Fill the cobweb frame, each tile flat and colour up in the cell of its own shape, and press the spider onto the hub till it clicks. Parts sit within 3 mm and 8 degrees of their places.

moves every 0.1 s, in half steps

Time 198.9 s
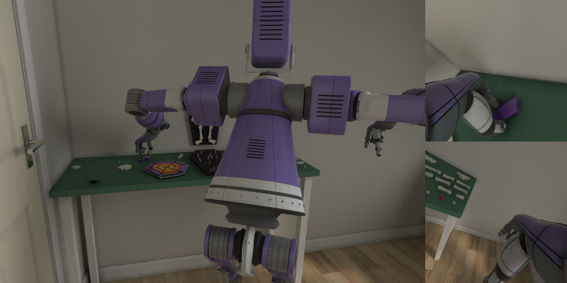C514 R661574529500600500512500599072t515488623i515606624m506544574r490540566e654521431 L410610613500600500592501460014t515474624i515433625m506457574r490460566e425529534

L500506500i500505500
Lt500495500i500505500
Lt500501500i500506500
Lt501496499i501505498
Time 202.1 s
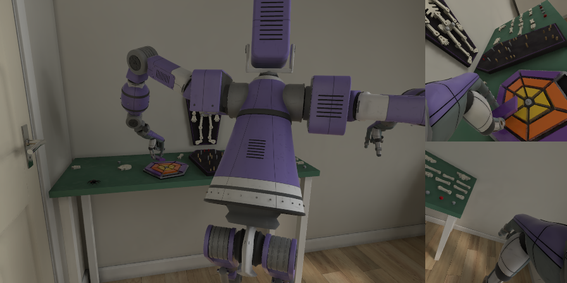C514 R661574529500600500512500599072t515488623i515606624m506544574r490540566e654521431 L434599580500600500424500435009t515470624i515438625m507455563r490458556e433489534

L534500449498588499500
L534500449500588500500
L533500451500588500500
L533500451500588500500
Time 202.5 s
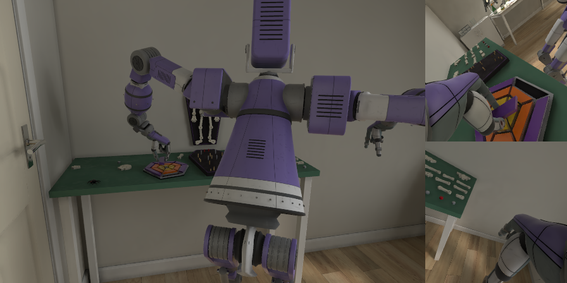C514 R661574529500600500512500599072t515488623i515606624m506544574r490540566e654521431 L441599570500600500400500493009t515470624i515438625m507455563r490458556e435489538

L533500451500588500500
L534500449500588500500
L535500452500588500500e533484535
L535502452499588502500
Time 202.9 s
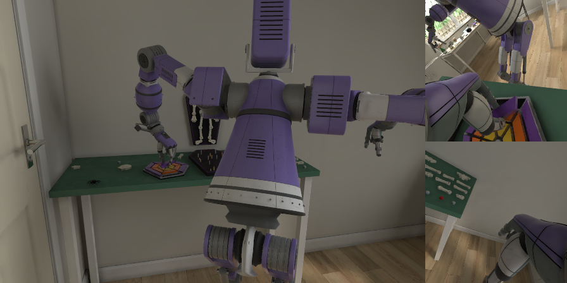C514 R661574529500600500512500599072t515488623i515606624m506544574r490540566e654521431 L449599559500600501417499556009t515470624i515438625m507455563r490458556e440487544

L531508455499580502500
L526512461498568499500
L520514470498552499500
L512512483500528500500
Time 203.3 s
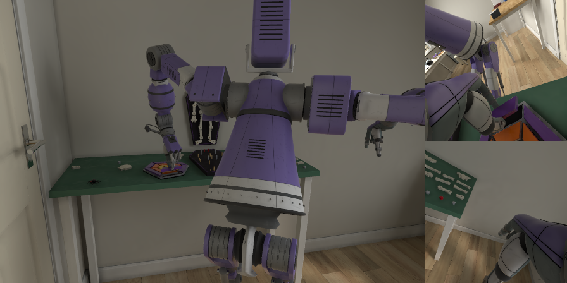C514 R661574529500600500512500599072t515488623i515606624m506544574r490540566e654521431 L454602551499600500450500587009t515470624i515438625m507455563r490458556e447485551

L505508494500512500500
hold
L500502500
hold
hold
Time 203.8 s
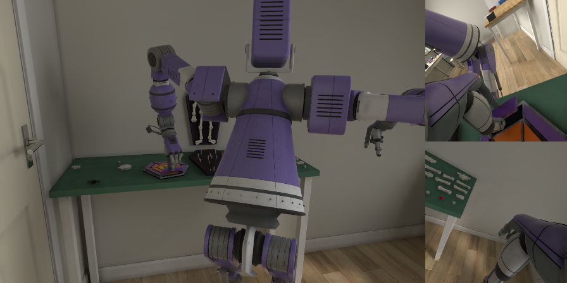C514 R661574529500600500512500599072t515488623i515606624m506544574r490540566e654521431 L454603551500600500453500588009t515470624i515438625m507455563r490458556e447486552

L501510503499500502500
L501518503501502503500
L501522503501502503500
L500518500t501490497i501509497r500499500
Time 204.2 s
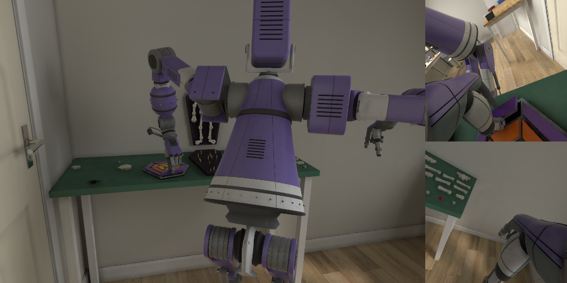C514 R661574529500600500512500599072t515488623i515606624m506544574r490540566e654521431 L454606551498600500454499589009t515470624i515438625m507455563r490458556e448488554

L500510500t500497499i500503499r500499500
L501502498t500501500i500499500r500501500
L501494498505500502500t500502500r500501500
L500488500511500505500t500502500i500499500
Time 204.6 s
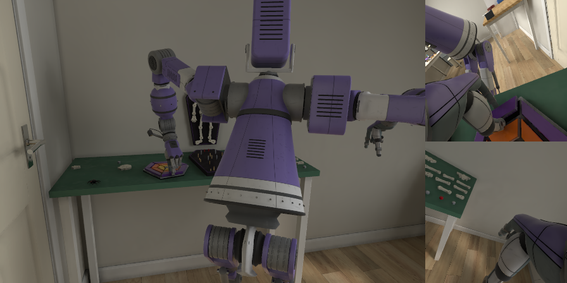C514 R661574529500600500512500599072t515488623i515606624m506544574r490540566e654521431 L454607551497600502454497589012t515472624i515435625m507455563r490458556e448489554

L497490507509500504500
L493496515m500500501
L492500518t500501500i500499500m500501505r500501505
L493500515i500498500m500501504
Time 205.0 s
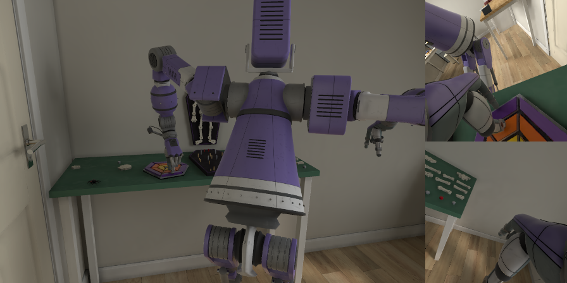C514 R661574529500600500512500599072t515488623i515606624m506544574r490540566e654521431 L453606554495600506454493588013t515473624i515435625m507456565r490458557e448487553

L497492507r500501505
L505484504m500502504r500501505
L515478507m500502504r500501504
L521476512m500501504r500500503
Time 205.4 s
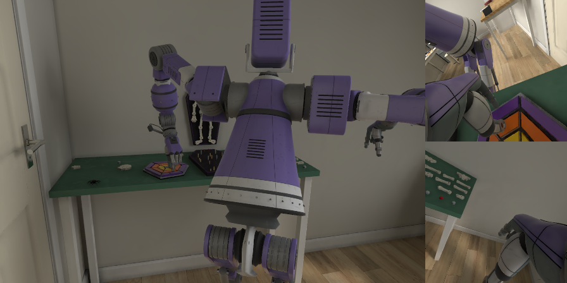C514 R661574529500600500512500599072t515488623i515606624m506544574r490540566e654521431 L454603555495600506454493588013t514473624i515433625m507458570r490460564e449485553

L516484509
L507494503r500500501
Lm500499501
hold
L500498500m499499501
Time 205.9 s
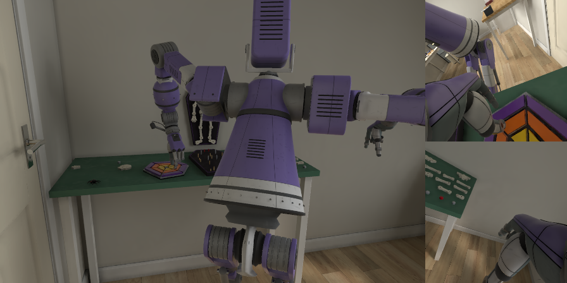C514 R661574529500600500512500599072t515488623i515606624m506544574r490540566e654521431 L456601557495600505454493588013t514474624i515433625m507458572r490460566e451483553

L500486500m499499501
L500468500m500499501e500476480
L500440500m500499501e488462453
L501422498e478456433
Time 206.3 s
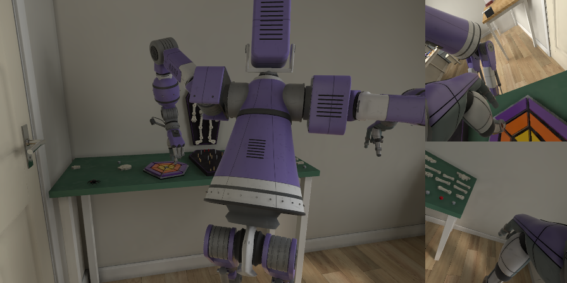C514 R661574529500600500512500599072t515488623i515606624m506544574r490540566e654521431 L456594557495600506454493588014t514474624i515433625m506457573r490460566e450478548

L501432498e478468437
L500458500e481486459
L500480500e488496479
Le494500493
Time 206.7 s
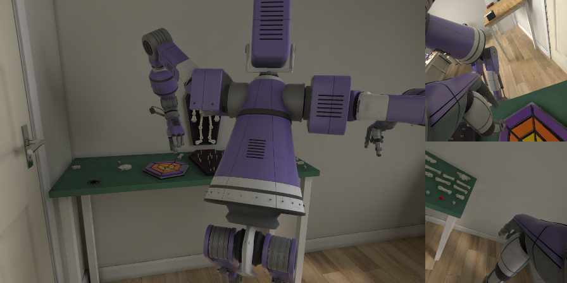C514 R661574529500600500512500599072t515488623i515606624m506544574r490540566e654521431 L456583557495600506454493588014t514474624i515433625m506457574r490460566e446473538

hold
hold
hold
L501500503502498501500
L504502506505492498500
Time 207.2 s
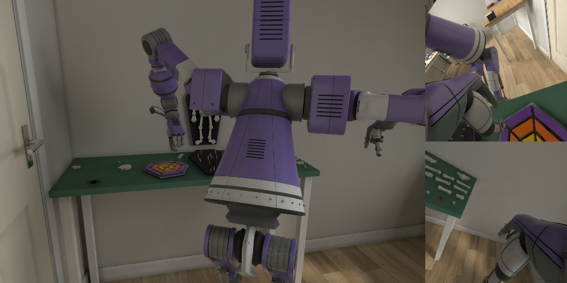C514 R661574529500600500512500599072t515488623i515606624m506544574r490540566e654521431 L456583557495600506453492588014t514474624i515433625m506457574r490460566e446473538

L509502513511484496500
L514502522516476494500
L517500530519468491500
L519498540524460487500
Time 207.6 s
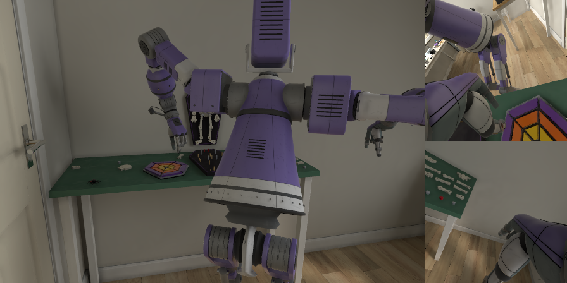C514 R661574529500600500512500599072t515488623i515606624m506544574r490540566e654521431 L459584562498599516439486578014t514474624i515433625m506457574r490460566e443474533

L520494548527452484500
L517490558530444483500
L512486565531436481500
L504482568531430479500
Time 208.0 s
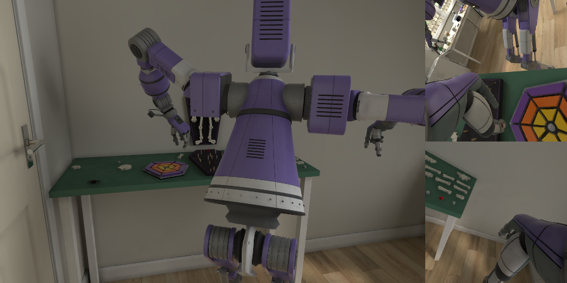C514 R661574529500600500512500599072t515488623i515606624m506544574r490540566e654521431 L463581575499593536411482543014t514474624i515433625m506457574r490460566e437476524

L495480570528424477500
L484478570523418473500
L477478566520414470500
L467484558515412467500
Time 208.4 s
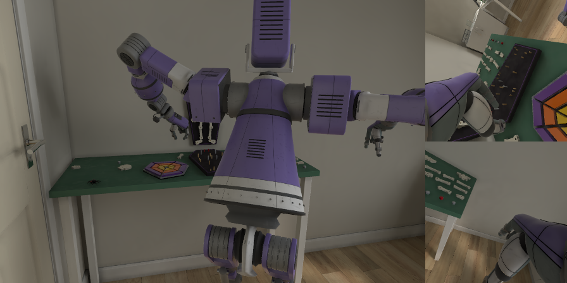C514 R661574529500600500512500599072t515488623i515606624m506544574r490540566e654521431 L459577590490587549401498483014t514474624i515433625m506457574r490460566e429483512

L462494544507414466500
L463504534499414464500
L469514521490420463500
L477524507484426462500e478562475
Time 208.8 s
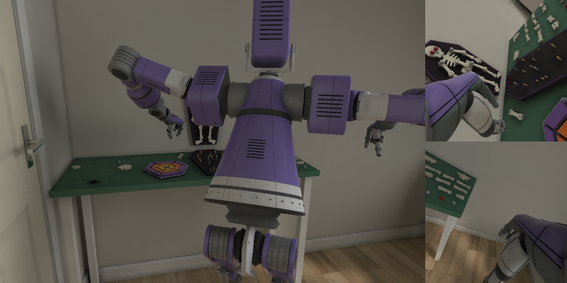C514 R661574529500600500512500599072t515488623i515606624m506544574r490540566e654521431 L452577597485591540432520429014t514474624i515433625m506457574r490460566e424494505

L487528501481432465500e479566478
L503516499482452477500e483560484
L514496502486470487500e487552490
L522486499487486494500e491544491
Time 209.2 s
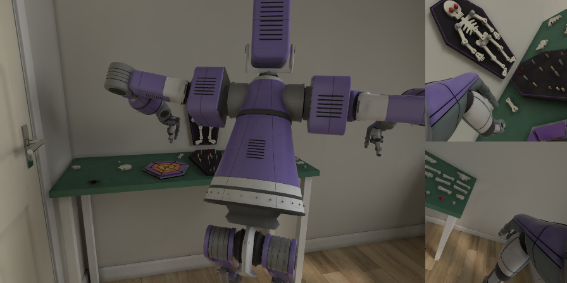C514 R661574529500600500512500599072t515488623i515606624m506544574r490540566e654521431 L451581596491597523468519407014t514474624i515433625m506457574r490460566e420507501

L529484493484498497500e493540497
L534484487482504496500e494538499
L539482482483508494500e496534500
L539484478485512495500e497528501
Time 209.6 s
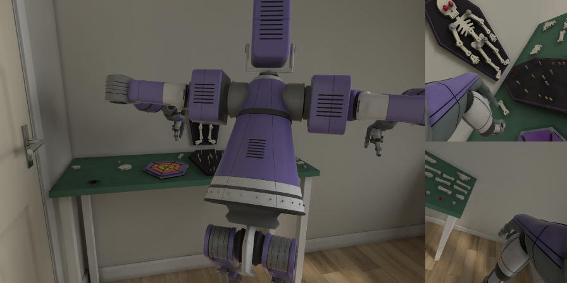C514 R661574529500600500512500599072t515488623i515606624m506544574r490540566e654521431 L459577593495599511467509406014t514474624i515433625m506457574r490460566e419515501

L537486477485514495500e498524504
L534486478487514494500e498520504
L528488482491514496500e501516507
L522490486493512497500e501512507
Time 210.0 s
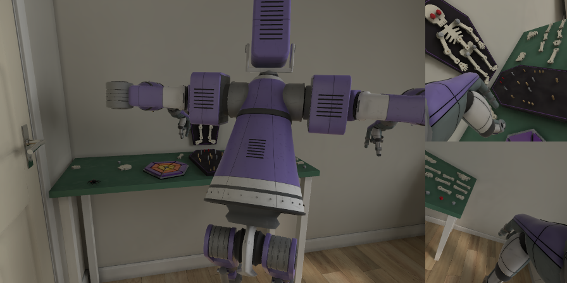C514 R661574529500600500512500599072t515488623i515606624m506544574r490540566e654521431 L466574589499600503458502409014t514474624i515433625m506457574r490460566e419519502

L516494490495508498500e500510504
hold
hold
hold
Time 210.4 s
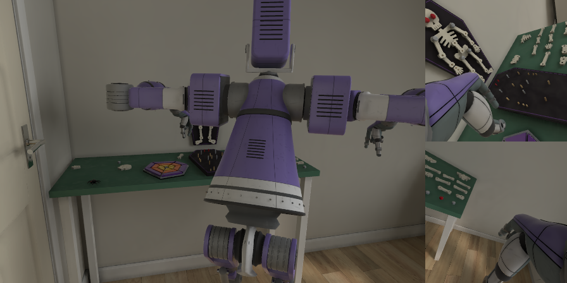C514 R661574529500600500512500599072t515488623i515606624m506544574r490540566e654521431 L468573587500600500455500411014t514474624i515433625m506457574r490460566e419521502

L500500500
hold
Lt501501501i500498501
Lt500508502i499490502
Lt500521502i499477501
Lt500531500i500469499
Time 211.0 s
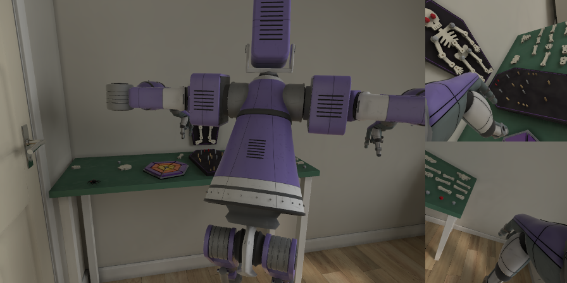C514 R661574529500600500512500599072t515488623i515606624m506544574r490540566e654521431 L468573587500600500455500411038t515488626i514415627m506456574r490460566e419521502

Lt501529497i501474496
hold
Lt500508498
Li500498500
